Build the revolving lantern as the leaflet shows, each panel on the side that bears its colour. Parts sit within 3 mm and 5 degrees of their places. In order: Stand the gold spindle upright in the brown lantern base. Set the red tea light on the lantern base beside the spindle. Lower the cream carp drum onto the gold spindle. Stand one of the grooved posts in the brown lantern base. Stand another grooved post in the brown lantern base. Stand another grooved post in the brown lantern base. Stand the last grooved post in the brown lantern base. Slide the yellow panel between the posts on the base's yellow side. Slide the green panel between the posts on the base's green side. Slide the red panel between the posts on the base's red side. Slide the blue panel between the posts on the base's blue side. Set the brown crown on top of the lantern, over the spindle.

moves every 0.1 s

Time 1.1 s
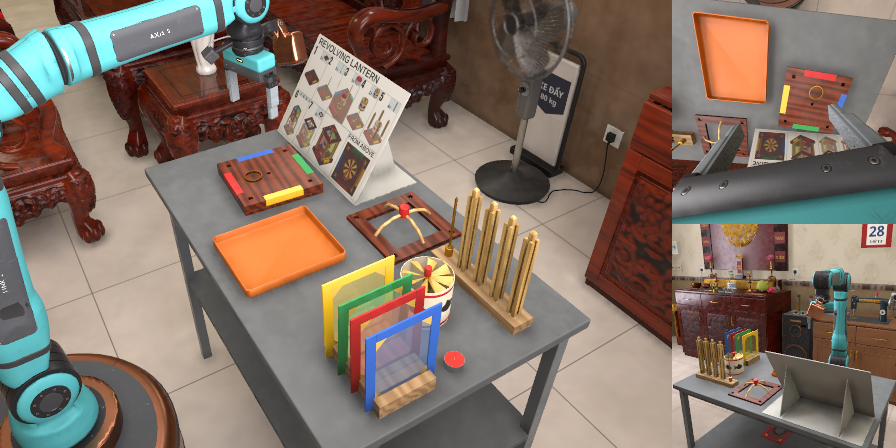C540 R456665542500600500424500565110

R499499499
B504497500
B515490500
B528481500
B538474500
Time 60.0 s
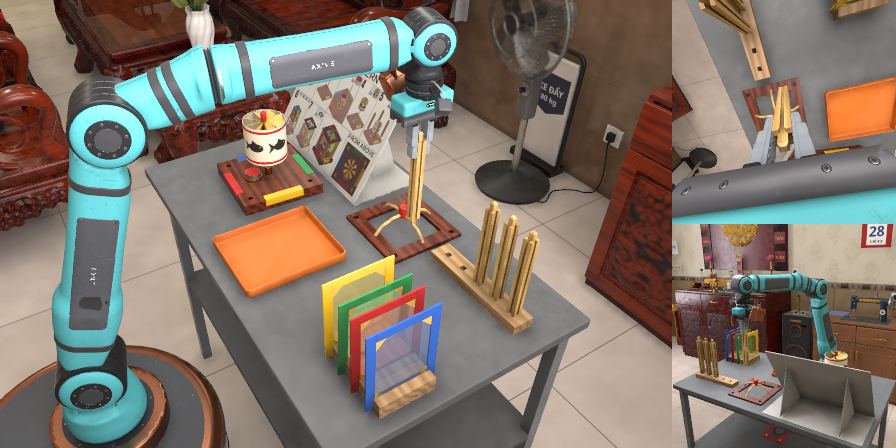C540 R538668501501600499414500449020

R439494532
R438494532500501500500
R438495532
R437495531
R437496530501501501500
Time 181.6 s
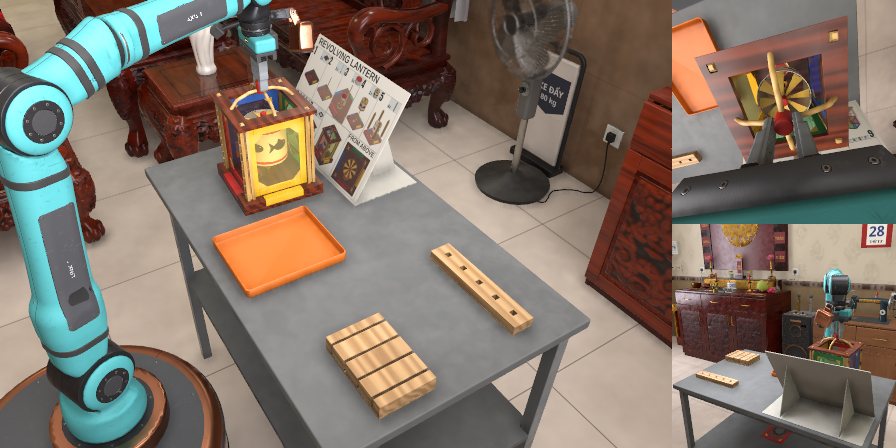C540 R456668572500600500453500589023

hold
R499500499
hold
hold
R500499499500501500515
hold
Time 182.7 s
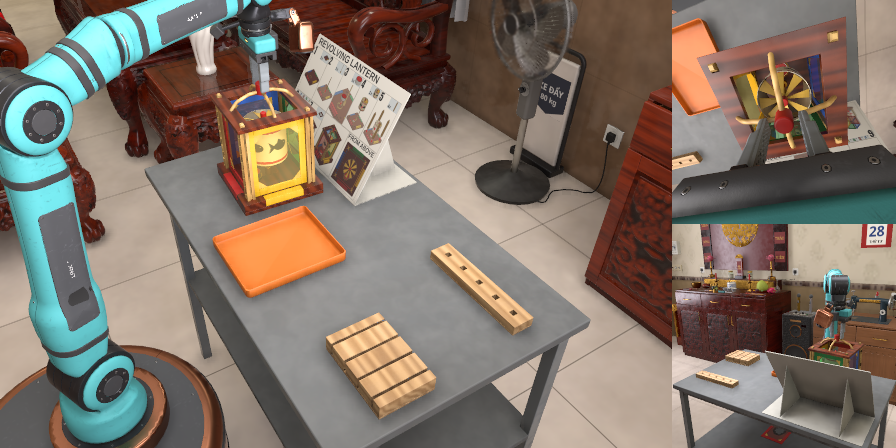C540 R456667572500600500454500589038

R497472497
R494462492500500500532
R490455486
R484454477
R478458469
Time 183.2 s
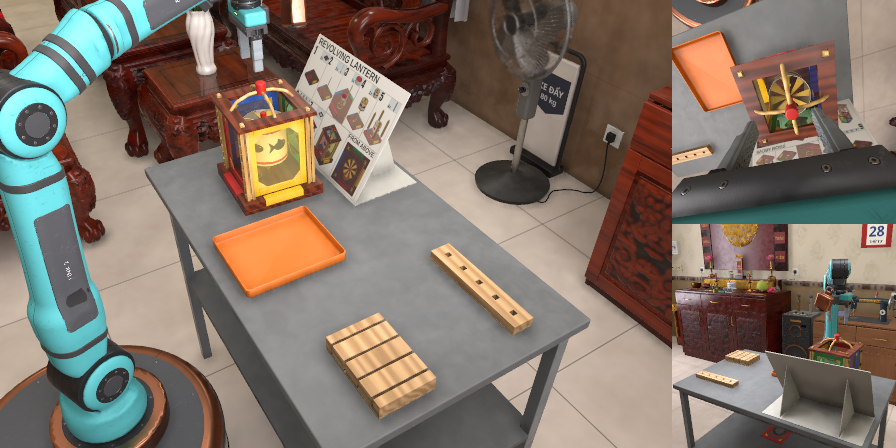C540 R453652568500600500454500589070

R474467464
R474477464
R477486469
R484493477
R490496487
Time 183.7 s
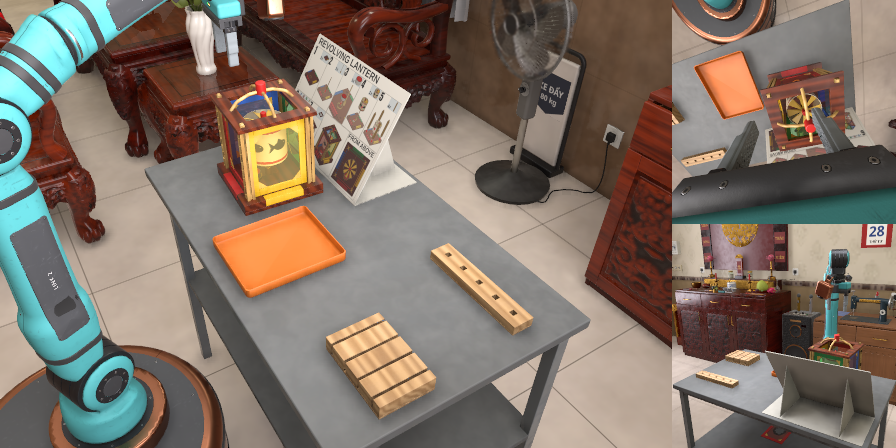C540 R442641552500600500454500589070

R496498494
R498499498
hold
hold
hold
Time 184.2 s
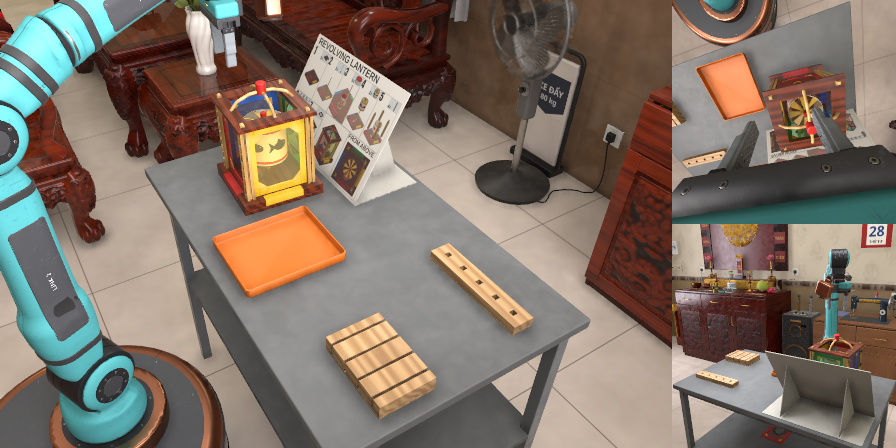C540 R442641552500600500454500589070

hold
hold
hold
hold
hold
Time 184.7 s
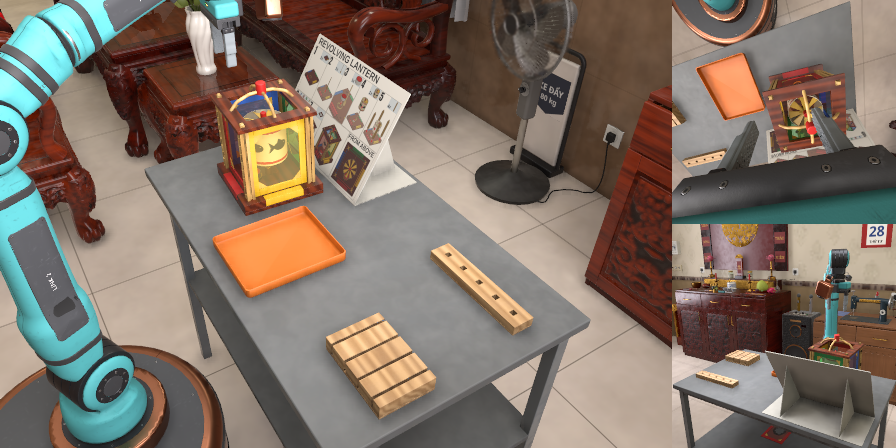C540 R442641552500600500454500589070

done
